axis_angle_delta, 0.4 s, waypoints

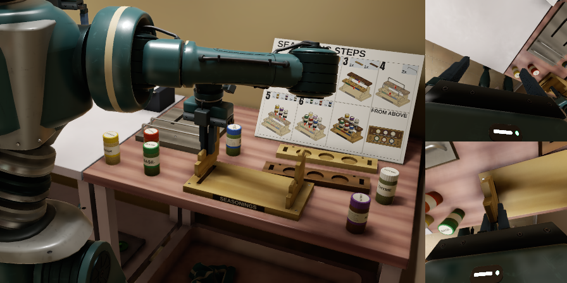R 301 -317 910, 0 0 -100, -26 -97 0, 9. L 484 111 1119, 0 0 -100, 0 -100 0, 110. Base. Camera -719 -487 1446, 88 14 -45, 16 -99 2

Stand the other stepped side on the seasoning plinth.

right position: -0.2 0.0 -1.4; rotation: 0.99 -0.11 0.04 0.1; gripper: 0.0
base: 0.0 0.0 0.0
